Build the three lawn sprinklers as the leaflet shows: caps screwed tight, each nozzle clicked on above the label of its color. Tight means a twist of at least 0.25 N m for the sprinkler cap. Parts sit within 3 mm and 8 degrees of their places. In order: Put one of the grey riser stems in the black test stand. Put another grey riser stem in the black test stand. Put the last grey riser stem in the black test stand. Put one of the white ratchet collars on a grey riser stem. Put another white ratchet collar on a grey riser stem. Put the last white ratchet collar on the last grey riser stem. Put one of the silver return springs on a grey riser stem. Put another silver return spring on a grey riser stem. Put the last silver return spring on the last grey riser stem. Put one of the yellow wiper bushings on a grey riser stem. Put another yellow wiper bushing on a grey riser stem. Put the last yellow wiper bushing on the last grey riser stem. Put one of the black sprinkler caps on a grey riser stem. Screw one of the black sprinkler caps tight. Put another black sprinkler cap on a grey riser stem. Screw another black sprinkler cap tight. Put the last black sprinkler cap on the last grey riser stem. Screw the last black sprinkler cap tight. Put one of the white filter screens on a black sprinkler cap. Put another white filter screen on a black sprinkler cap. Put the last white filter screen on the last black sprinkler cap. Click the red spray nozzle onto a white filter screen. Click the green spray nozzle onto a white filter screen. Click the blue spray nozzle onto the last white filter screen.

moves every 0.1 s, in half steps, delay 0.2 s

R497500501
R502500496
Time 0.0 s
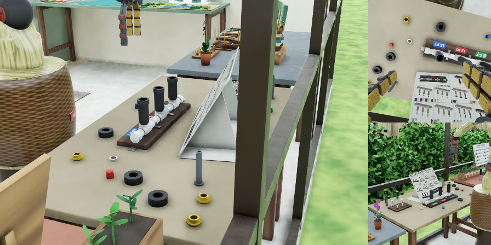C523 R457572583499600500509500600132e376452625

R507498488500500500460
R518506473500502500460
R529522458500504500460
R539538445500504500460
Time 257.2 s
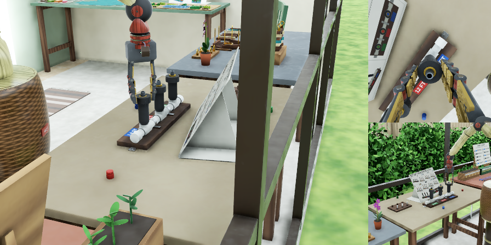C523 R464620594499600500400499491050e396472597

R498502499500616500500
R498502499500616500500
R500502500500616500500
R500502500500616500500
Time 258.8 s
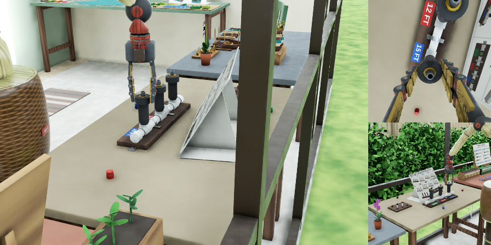C523 R464620594499600500597501475050e396472597

R499502497500608500513
R499502497500568500500
R499502497500524500500
R499502497500504500500
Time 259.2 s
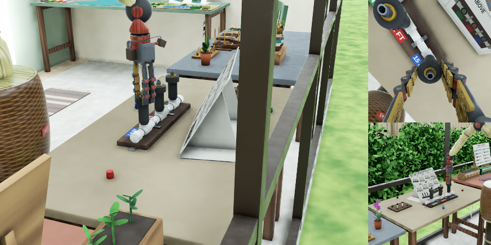C523 R464620594499600500550500413050e396472597

hold
hold
R496500500500492500500
R496500498500452500500
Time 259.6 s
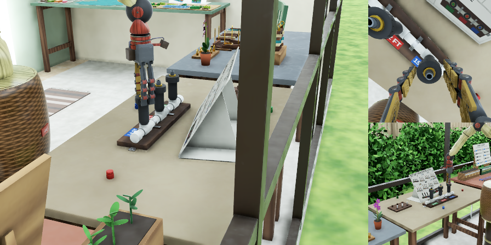C523 R464621594499600500545500411063e397472597

R498500499500408500500
R498500499500386500500
R498500499500384500500
R498500499500384500500
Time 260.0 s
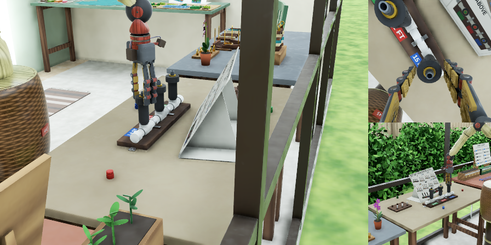C523 R464620594499600500586501449063e396472597

R498500499500384500500
R498500499500384500500
R498502499500384500500
R498502499500384500500
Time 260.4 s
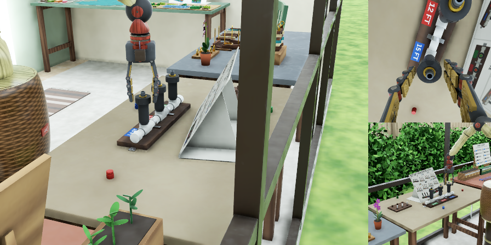C523 R464620594499600499594501533063e396472597

R496502498500384500500
R496500498500384500500
R498500499500384500500
R498500499500384500500
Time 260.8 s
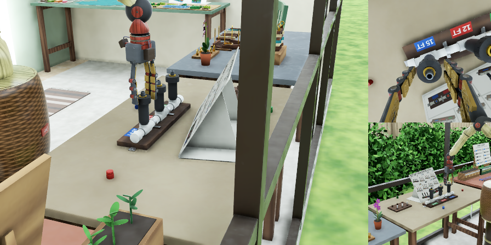C523 R464620594499600500545501589063e396472597

R498502499500384500500
R498502499500384500500
R498500499500384500500
R499500497500384500500
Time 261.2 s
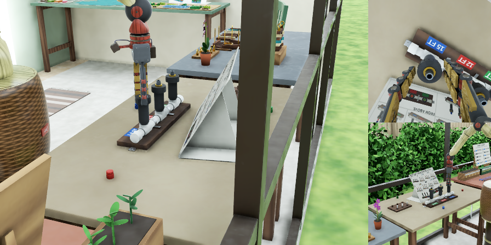C523 R464620594499600500451500587063e396472597

R499500497500384500500
R498502499500384500500
R497500501500384500500
R497500501500384500500
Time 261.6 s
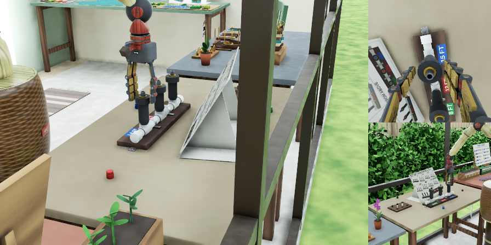C523 R464620594499600500404499529063e397472597

R498500499501392498479
R498502499501434498500
R498502499500476500500
hold
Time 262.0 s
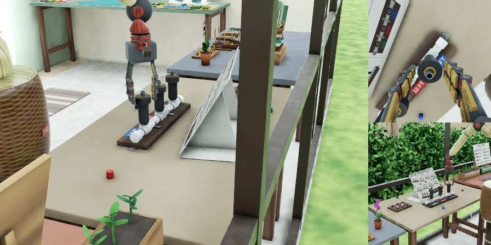C523 R464620594499600500413499451063e396472597

R498500499
hold
hold
hold
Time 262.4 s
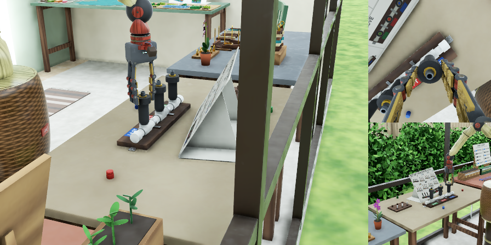C523 R464620594499600500415499447051e397472597

hold
hold
hold
hold
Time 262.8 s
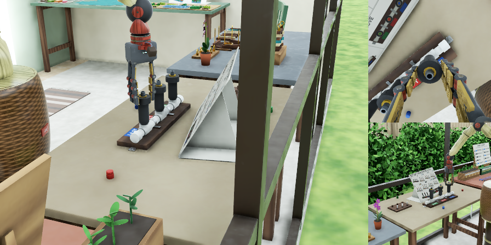C523 R464620594499600500415499448050e397472597

R498500499501550498500
R498500499500598500500
R498500499500616500500
R498500499498618499500
R498500499498618499500
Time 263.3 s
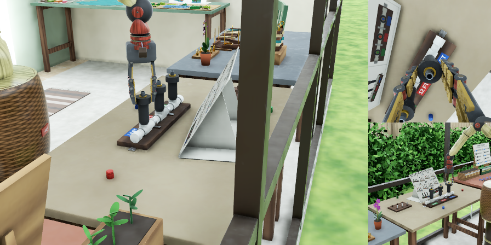C523 R464621594499600500400499502050e397472597

R498500499500618500500
R498500499501618498500
R498500499501618498500
R498500499501618498500
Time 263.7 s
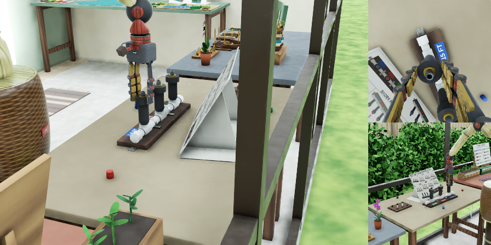C523 R464621594499600500438499579050e397472597

R498500499498616499500
R498500499498616499500
R498500499498618499500
R498500499498618499500
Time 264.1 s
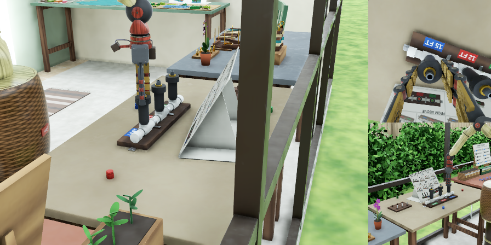C523 R464621594499600500521500598050e397472597

R498500499498618499500
R498500499498618499500
R498500499500618500500
R498500499500618500500
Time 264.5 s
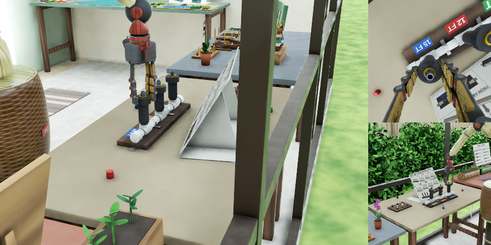C523 R464621594499600500589500546050e396472597

R499500497500616500500
R499500497500618500500
R499500497500614500500
R499500497500596500500
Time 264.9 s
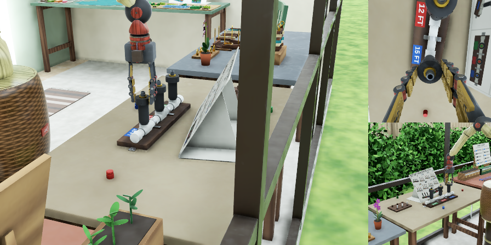C523 R464621594500600500587500451050e396472597

R499500497500574500500
R499500497500556500500
R499500497500542500500
R499500497500526500500
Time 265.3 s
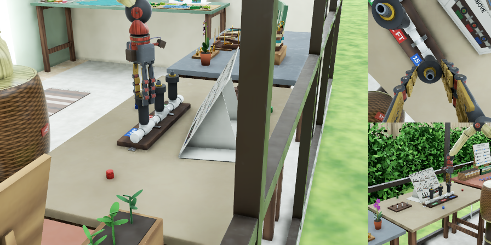C523 R464621594500600500556500417050e396472597

hold
hold
R501500498500506500515
hold
hold
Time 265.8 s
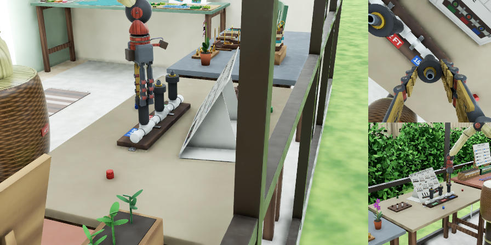C523 R464621594499600499547500412050e397472597

hold
hold
hold
hold
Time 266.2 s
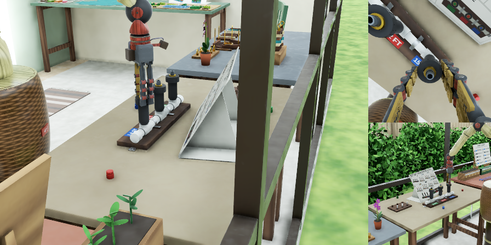C523 R464621594499600499546500411059e397472597

hold
R497500501
R498492499
R496480498
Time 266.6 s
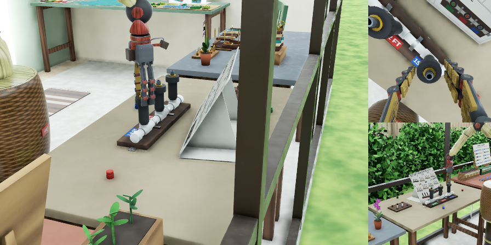C523 R464621594499600499545500411065e397472597

R496462498
R496450500
R498446499
R498446499
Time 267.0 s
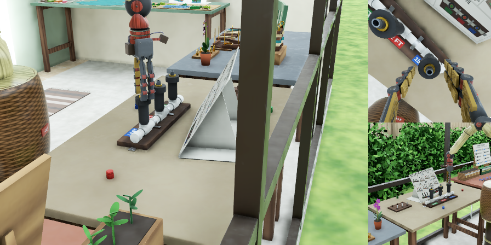C523 R464612594499600499545500411065e392469598

R498458499
R498472499
R498488499
hold
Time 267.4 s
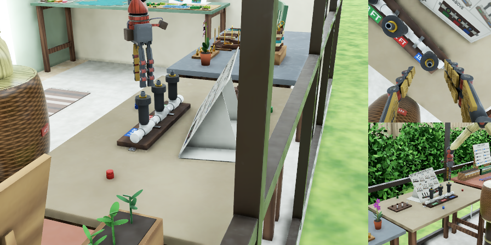C523 R464604594499600499545500411065e387465598

R498500499
hold
R498500499
B501504500
B504512500
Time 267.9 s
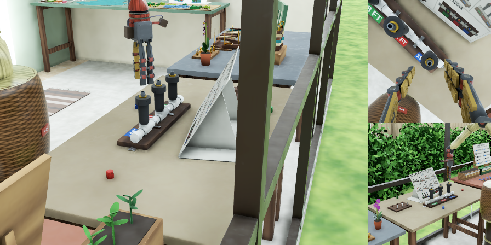C523 R464603594499600499545500411065e387465598

B506521500
B509529500
B511537500
B513544500
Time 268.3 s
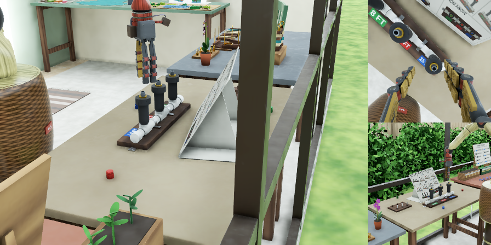C523 R468603603499600500545500411065e390465606

B515551500
B517556500
B519561500
B520564500
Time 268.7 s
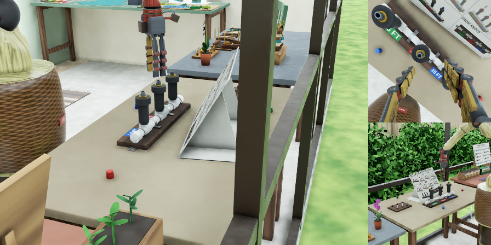C523 R477603625499600500545500411065e398465626

B520566500
B520567500
B520567500
B520566500
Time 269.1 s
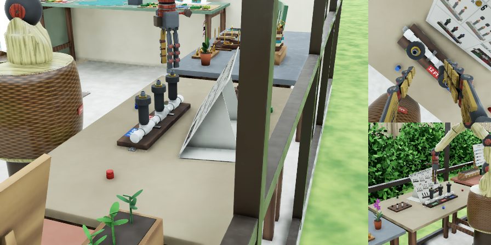C523 R487603650499600499545500411065e410465654

B519563500
B518560500
B516555500
B514549500
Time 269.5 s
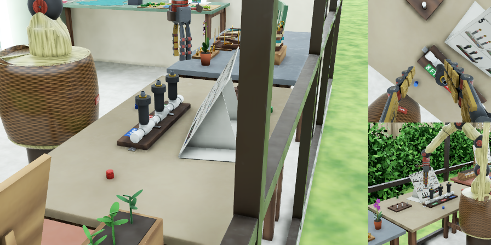C523 R498603676499600499545500411065e420465680

B513542500
B511535500
B508527500
B505518500
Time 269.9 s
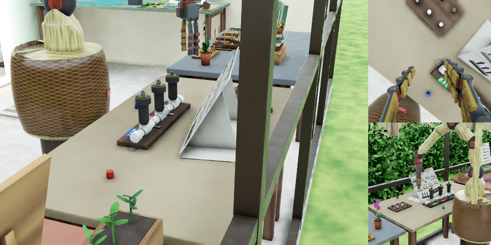C523 R505603694499600499545500411065e428464698

B503509500
hold
hold
hold
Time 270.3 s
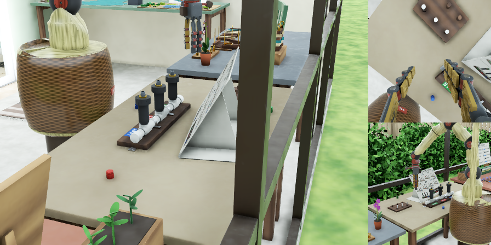C523 R507603699499600499545500411065e429464703

hold
R505498504
R512498507500496500465
R524512515500474500500
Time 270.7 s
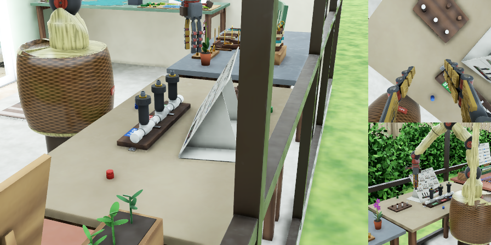C523 R508603699499600499545500411065e430465703

R536530522500450500500
R548544529500430500500
R555552534500418500500
R556558537501406498500
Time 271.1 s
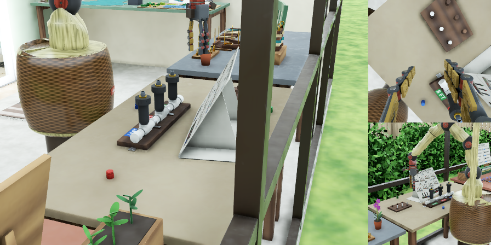C523 R516608704498600499572500431060e438470705

R557558535501400498500
R555558534501394498500
R556558533503392499500
R556560533503394499500
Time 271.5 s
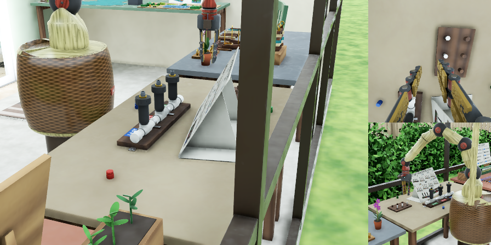C523 R528621712498600499600502497030e452480709

R554560532502396496500
R545554528502402496500
R534544521501410498500
R522532514501422498500
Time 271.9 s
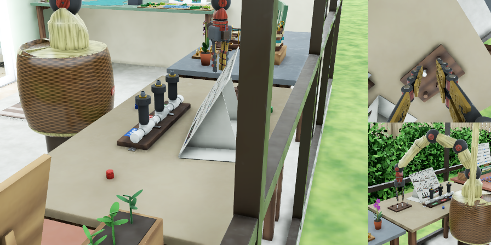C523 R539633718498600499574502567030e464493712

R512522507501438498500
R506510502501464498500
R501504498
hold
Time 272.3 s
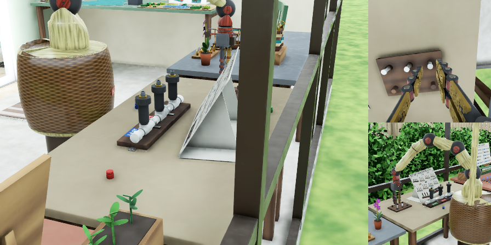C523 R543639721499600499536501593030e467498714

hold
R496508498
R496518498
R496524498
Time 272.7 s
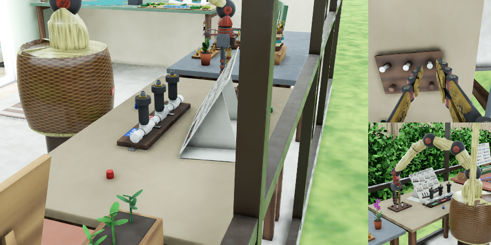C523 R543639721499600499536501593030e468498714

R498524499
R498518499
R499514497
hold
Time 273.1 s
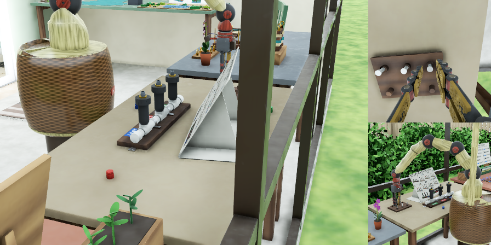C523 R543644721499600499536501593030e469501714

hold
R498498499501500498479
hold
hold
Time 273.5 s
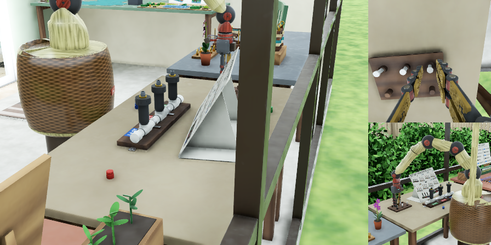C523 R543645721499600499536501593030e470501714

hold
hold
hold
hold
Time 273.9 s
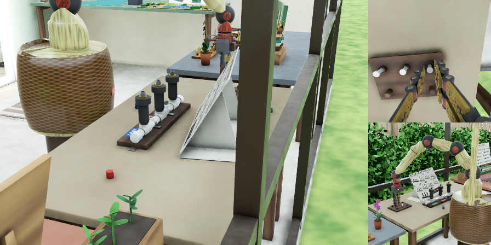C523 R543645721499600499536501593012e469501714

hold
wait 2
R496490498
R496478498
R498456499
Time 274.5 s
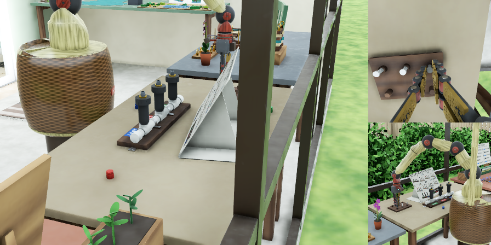C523 R543644721499600499536501593012e469501714

R495442496
R479432473
R457434449
R442440432
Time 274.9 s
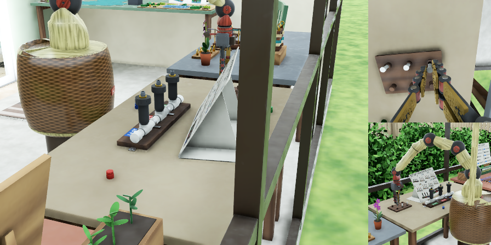C523 R542634720500600499536501593012e464493712

R436448425
R432454421
R432458419
R431460418
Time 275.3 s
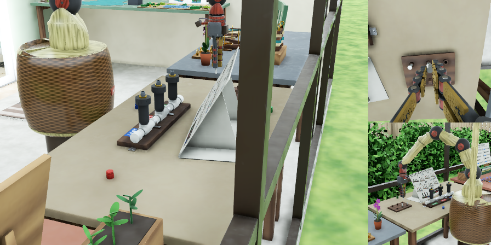C523 R528621703500600500536500593012e451480704

R431462418
R431464418
R431466418
R429466417
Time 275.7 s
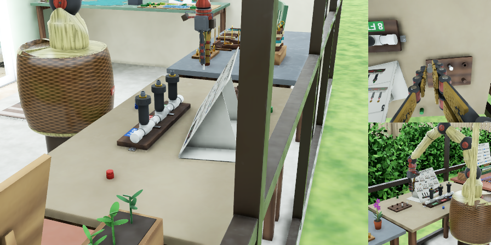C523 R514612686500600500536500593012e438471697

R429466417
R429468417
R431472418
R439478428
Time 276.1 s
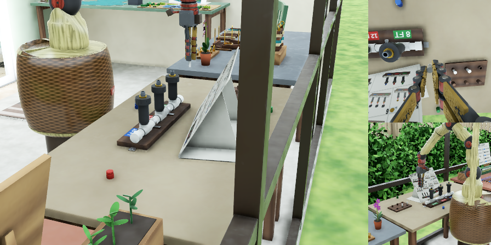C523 R499604669500600501536499593012e426464691

R451486442
R465494459
R475500472
R487502486
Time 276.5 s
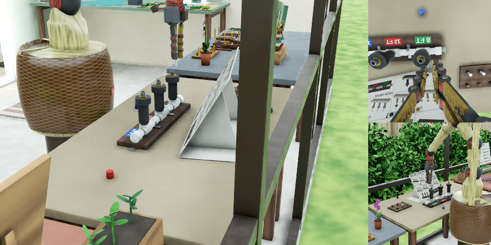C523 R488601656500600501536499593012e418461688

hold
hold
hold
hold
